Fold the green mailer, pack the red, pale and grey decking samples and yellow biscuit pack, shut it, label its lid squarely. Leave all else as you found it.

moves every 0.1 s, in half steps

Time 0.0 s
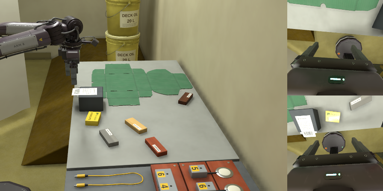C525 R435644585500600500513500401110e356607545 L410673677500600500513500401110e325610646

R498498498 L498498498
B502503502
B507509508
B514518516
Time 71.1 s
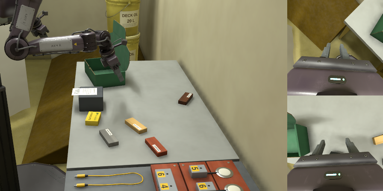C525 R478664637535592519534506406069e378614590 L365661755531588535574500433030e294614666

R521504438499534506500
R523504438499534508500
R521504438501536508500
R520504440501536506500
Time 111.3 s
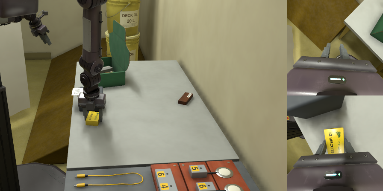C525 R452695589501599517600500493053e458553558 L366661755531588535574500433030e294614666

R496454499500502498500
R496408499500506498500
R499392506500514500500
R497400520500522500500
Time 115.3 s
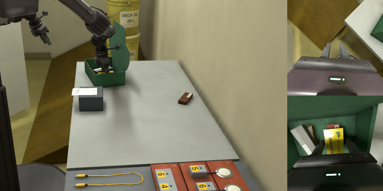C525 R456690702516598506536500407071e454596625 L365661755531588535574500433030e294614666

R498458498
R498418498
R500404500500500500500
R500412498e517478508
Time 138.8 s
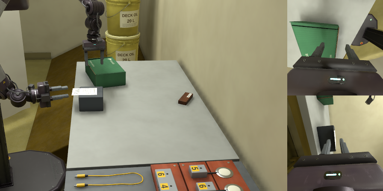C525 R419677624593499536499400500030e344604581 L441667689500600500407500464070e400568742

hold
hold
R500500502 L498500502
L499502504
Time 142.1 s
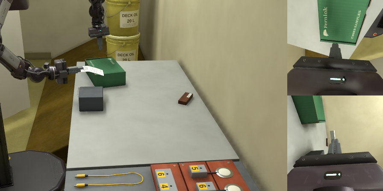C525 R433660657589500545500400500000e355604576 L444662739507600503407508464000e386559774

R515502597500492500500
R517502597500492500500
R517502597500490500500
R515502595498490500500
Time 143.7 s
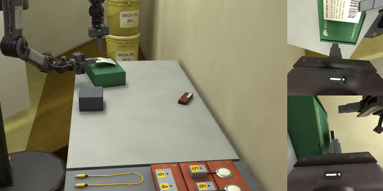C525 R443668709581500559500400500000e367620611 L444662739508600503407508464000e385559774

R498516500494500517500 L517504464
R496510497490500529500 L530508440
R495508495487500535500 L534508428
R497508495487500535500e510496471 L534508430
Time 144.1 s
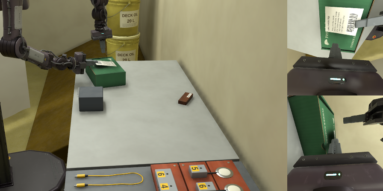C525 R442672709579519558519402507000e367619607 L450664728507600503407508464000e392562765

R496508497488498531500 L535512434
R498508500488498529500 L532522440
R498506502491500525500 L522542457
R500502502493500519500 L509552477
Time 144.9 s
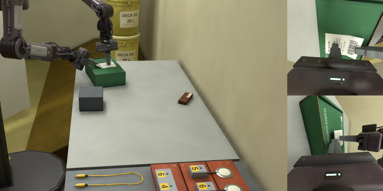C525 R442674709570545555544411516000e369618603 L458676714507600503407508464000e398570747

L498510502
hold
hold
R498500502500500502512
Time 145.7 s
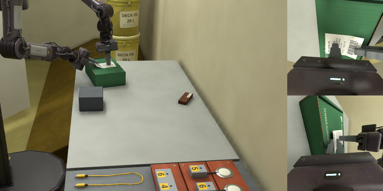C525 R442673709570545555543411516011e369619603 L458676714507600503407508464000e398570746

R496502499
R494500499
R491494495
R482486487
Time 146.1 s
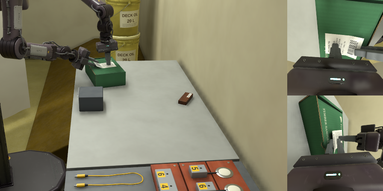C525 R442673708570545555544412517012e369618602 L458676714507600503407508464000e398570746

R471476476 L496508501500500498500
R460470466 L496504501500500498540
R455462460 L496488501500500500540e503488505
R458460452 L492472499500500500540
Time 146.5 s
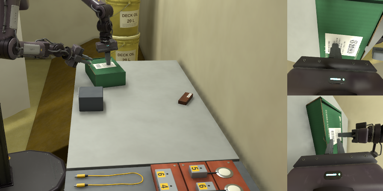C525 R434667702570545555544412517012e364615593 L458675714508600503407508464000e398569748

R472464438 L479462493500500500540
R488470428 L467464487500500500540
R500474423 L461480487500500500532
R507478422 L469500490
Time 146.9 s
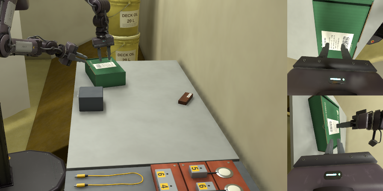C525 R430660686570545555544412517012e363607578 L452669712508600503407509464046e397566754

R509480422 L482524496
R507482432 L494538499
R503488464 L498538500
R499496492 L498528502
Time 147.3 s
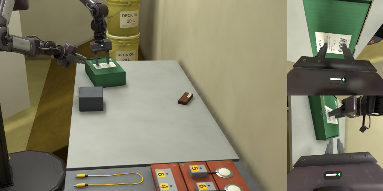C525 R432656673570545556544412517012e366598566 L450676711508600503407508464050e396570752

L496514501
L494500501
L494462503
L486428510e497458538
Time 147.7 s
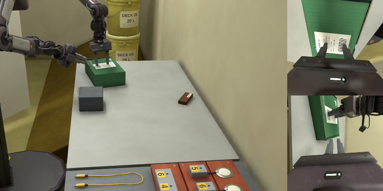C525 R432656673570545555544412517012e366598566 L450675711507600503407508464050e396569753

L464424525e484450560
L438442538
R494498501 L425460548
L420472552
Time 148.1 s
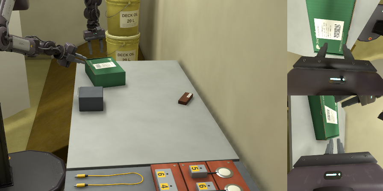C525 R432656673570545555544412517012e366598566 L439660719508600503407509464050e390560768

L422476552
L422476552
L420476552
L430480543
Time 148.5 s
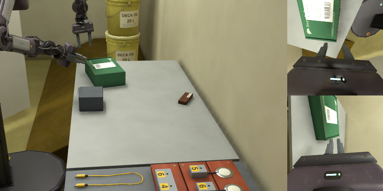C525 R432656673570545555544412517012e366598566 L422655731508600503407509464050e376557783

L459490523
L487498506
hold
hold
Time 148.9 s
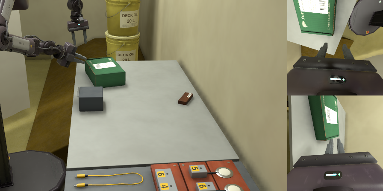C525 R432656673570545555544412517012e366598566 L417654734508600503407509464050e372556787

hold
hold
hold
L498498500
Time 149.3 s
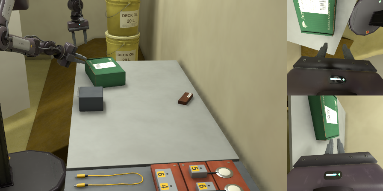C525 R432656673570545555544412517012e366598566 L417654734508600503407508464050e372556787

hold
hold
hold
hold
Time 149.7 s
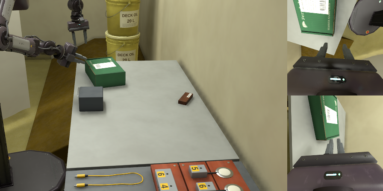C525 R432656673570545555544412517012e366598566 L417654734508600503407508464050e372556787

hold
hold
hold
hold
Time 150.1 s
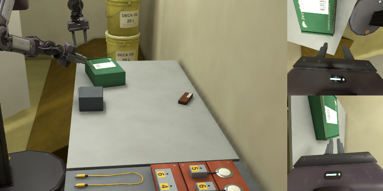C525 R432656673570545555544412517012e366598566 L417654734508600503407508464050e372556787

hold
hold
hold
hold
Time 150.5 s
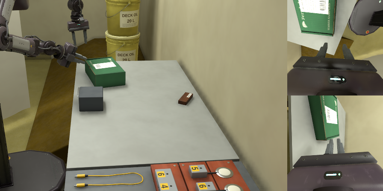C525 R432656673570545555544412517012e366598566 L417654734508600503407508464050e372556787

done
